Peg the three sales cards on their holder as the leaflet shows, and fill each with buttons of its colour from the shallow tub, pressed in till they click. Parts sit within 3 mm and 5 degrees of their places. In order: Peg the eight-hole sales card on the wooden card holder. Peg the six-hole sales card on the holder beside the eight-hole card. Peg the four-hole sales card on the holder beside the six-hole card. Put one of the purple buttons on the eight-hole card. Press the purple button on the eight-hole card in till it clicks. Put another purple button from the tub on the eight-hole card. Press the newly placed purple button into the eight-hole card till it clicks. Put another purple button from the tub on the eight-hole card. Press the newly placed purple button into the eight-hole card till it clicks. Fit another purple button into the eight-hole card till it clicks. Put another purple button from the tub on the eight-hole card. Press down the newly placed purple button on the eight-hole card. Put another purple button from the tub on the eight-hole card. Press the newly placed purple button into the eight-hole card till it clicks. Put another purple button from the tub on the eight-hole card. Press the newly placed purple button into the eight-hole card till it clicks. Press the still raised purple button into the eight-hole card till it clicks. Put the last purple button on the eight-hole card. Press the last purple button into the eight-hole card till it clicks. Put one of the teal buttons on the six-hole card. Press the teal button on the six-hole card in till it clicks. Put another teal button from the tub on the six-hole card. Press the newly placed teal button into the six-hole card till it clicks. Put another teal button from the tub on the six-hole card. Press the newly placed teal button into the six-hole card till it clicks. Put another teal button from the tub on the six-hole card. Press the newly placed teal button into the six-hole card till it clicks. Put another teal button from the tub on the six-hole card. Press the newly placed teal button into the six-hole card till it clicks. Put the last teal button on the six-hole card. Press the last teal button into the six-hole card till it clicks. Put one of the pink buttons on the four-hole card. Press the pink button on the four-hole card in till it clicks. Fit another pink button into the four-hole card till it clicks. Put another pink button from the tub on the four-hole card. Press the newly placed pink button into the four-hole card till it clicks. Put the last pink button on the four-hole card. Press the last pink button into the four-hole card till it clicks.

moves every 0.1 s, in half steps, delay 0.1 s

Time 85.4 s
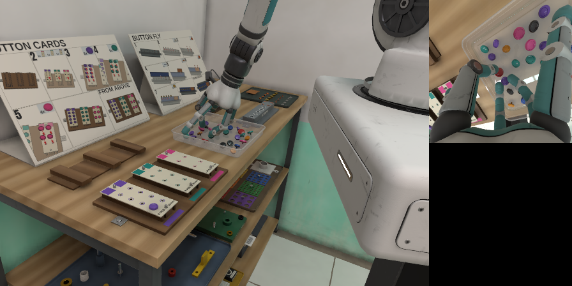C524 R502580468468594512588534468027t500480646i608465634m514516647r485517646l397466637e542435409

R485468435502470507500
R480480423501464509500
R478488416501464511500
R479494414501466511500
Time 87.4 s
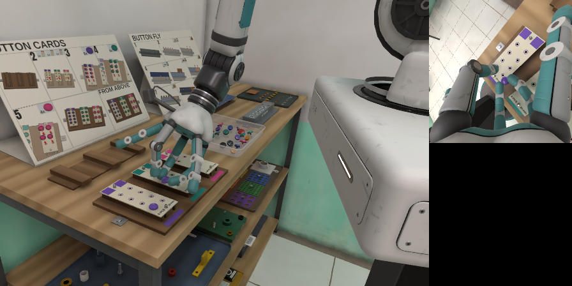C524 R481577383460577450548563560027t500480646i608465634m514516647r485517646l397466637e524431394

R496522480
R498514493
hold
hold
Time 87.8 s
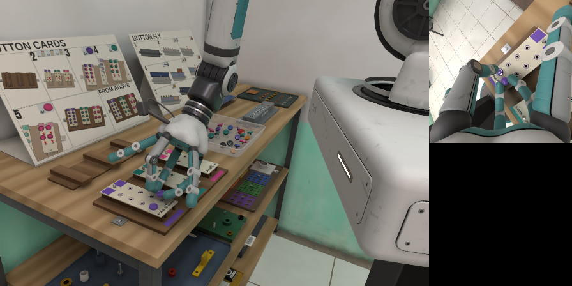C524 R480581380461577449547564561027t500480646i608465634m514516647r485517646l397466637e521434395

hold
R503498499
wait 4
R503508499
R505514497
R505514497
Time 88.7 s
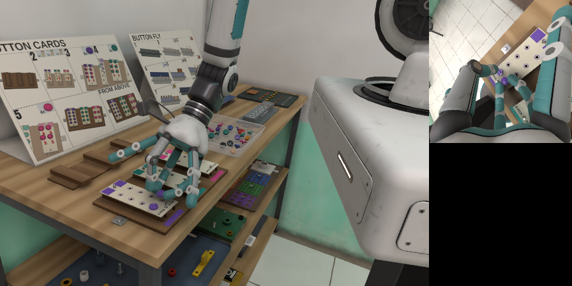C524 R480581380461577449547564561027t500480646i608465634m514516647r485517646l397466637e521434395

R503510499
R502504501
R504500501
Rt500499500i501500499m498501499r503500500l497499498
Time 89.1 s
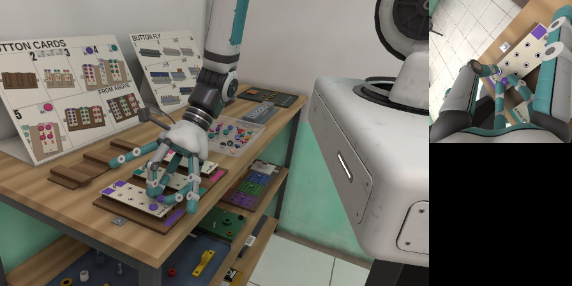C524 R480584380461577449547564561026t500480646i608465634m514516646r485517646l397466637e520436397

Rt500497501i503499497m499502500r502502501l493498495
Rt500495501m500504500r501503501l491497493
Rt500496501
R501496496t500494500m501507500r498507500
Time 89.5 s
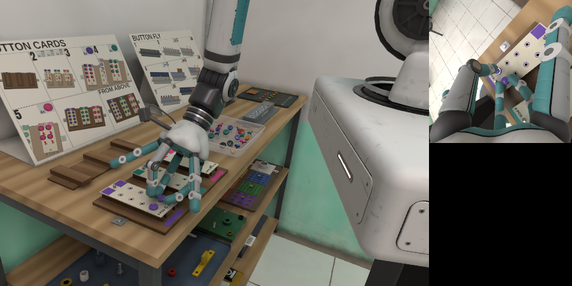C524 R481584380461577449547564561029t500478646i608465634m515517646r485517646l390464632e520436397

R497494495t500499500m499505501r500506500
R496492492t500496500m501508501r498508500
R496490492t500494500m504509500r496510500
Rt500491500m506511500r494511500
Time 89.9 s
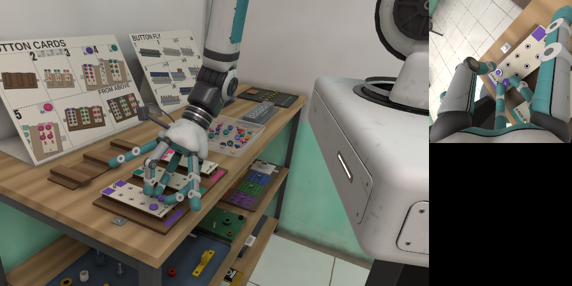C524 R480583380461577449547564561038t500474647i608465634m516522647r484522646l389464631e520435396

Rm505506500r495505500
Rm503502500
Rr498500501
R502498501m502501501
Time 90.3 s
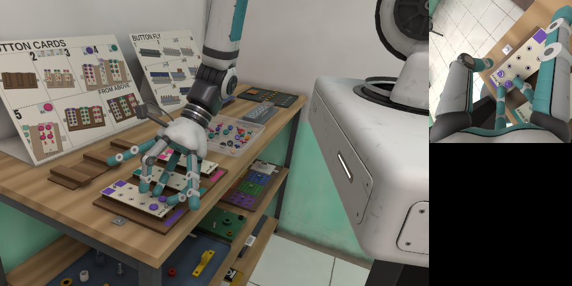C524 R480582379461577449547564561054t500465647i608465634m520528646r480529646l389464631e520435395

R501486498
R499474496
R499476496m500499500
R504488495503500499500r501500500
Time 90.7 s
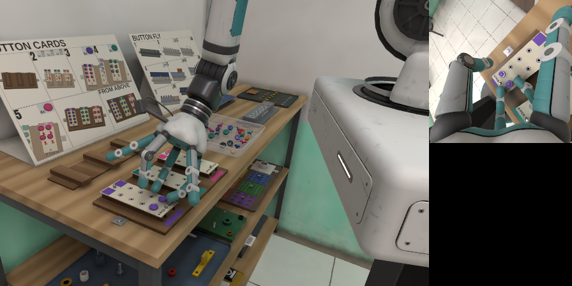C524 R479579379461577449547564561055t500465647i608465634m521529647r479529647l389464631e521432393

R515498484513500492500m499499500
R526502470522500484500
R522500476516500488500
Ri504499496l498500498
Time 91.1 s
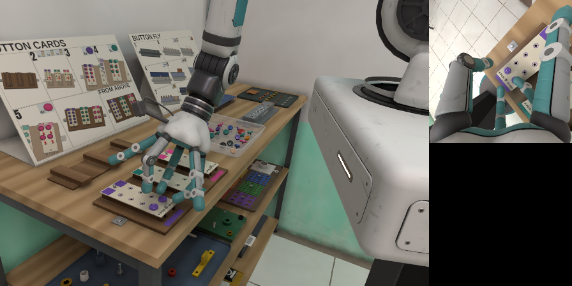C524 R483579375467584457551554567054t500465647i608465634m521528647r480529647l389464631e522428387

R502500501501500498500
hold
Ri506498494l497499497
R503498499
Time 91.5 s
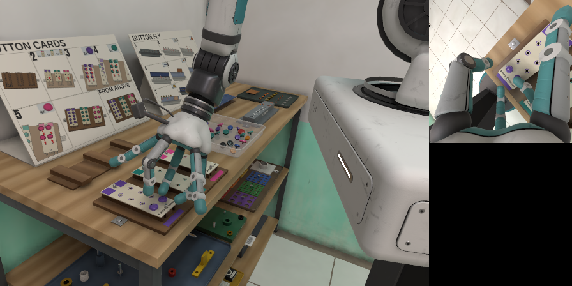C524 R483579375468585458552553567054t500465647i608465634m521528647r480529647l389464631e522427385

hold
Ri504499496l498499498
R504498501i504499496
hold
hold
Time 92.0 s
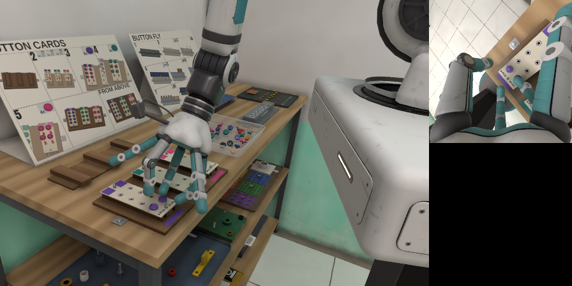C524 R483579375468585458552553567054t500465647i610465632m521528647r480529647l388463630e522427385

hold
R503504499i504498496
R503508499
R502510501i503499497
R500508500i500500499
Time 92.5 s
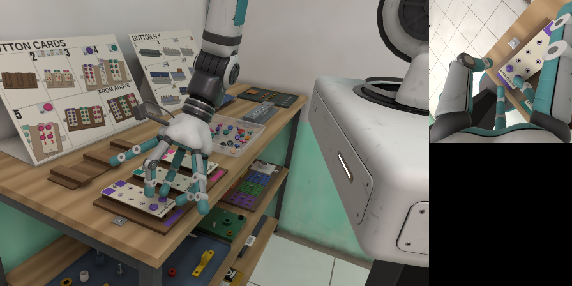C524 R483580375468585458552553567054t500465647i612464630m521528647r480529647l387463629e521427386

R500508500
R502508501i501500499
Ri504499496
Ri504499496
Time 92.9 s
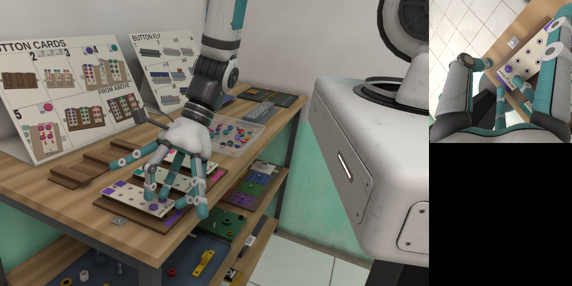C524 R483581375468585458552553567053t500465647i610464632m520526646r480529647l387463629e520429387

Rm501503501
Ri503499497m501504501
R502498501m501505501
R502484513
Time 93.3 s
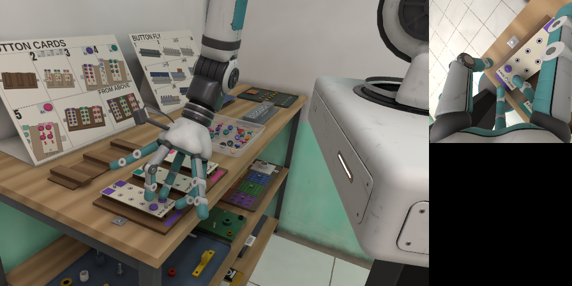C524 R483582375468585458552553567053t500465647i610464631m520526646r480529647l387463629e520429387

R503470532500502500500t500502500i502499498m500502501r501498500
R505470564502508501500t500503499m499498499r501498499
R506478590503512499500t500511496i499500500m494490497r506491497l502501502
R505488604503512497500t500501500i501499498m499498500r501498500l501500500
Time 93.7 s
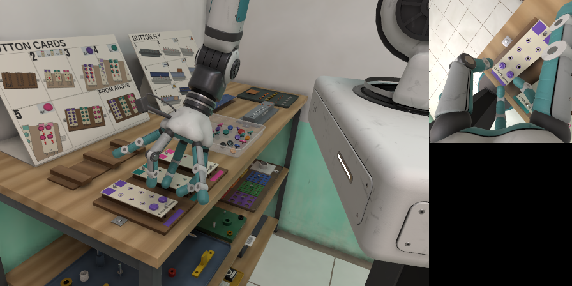C524 R484577382467585459553552566053t500466646i611464631m520529647r480528646l387463629e525426387

R505494606503512497500t500505499i501500499m497496499r503496499l501500501
R505498604503512499500t500496503i502499498m502502502r498503502l499500499
R505500604503512499500t500497501
R505500604503512497500i504499496
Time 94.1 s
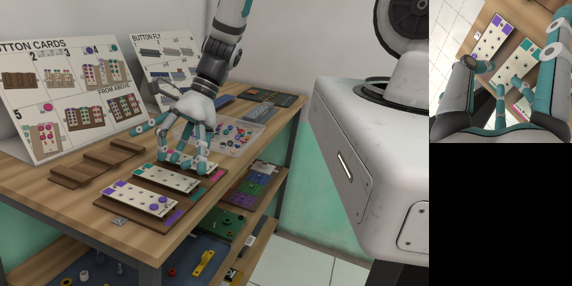C524 R484576405465586464560551562043t500471645i609465633m517524646r483524646l387463629e530428395

R505498604503512497500l499499499
R505498604503512499500m500501500l497499497
R506500602503512499500l497499497
R506498602503512497500l499500499
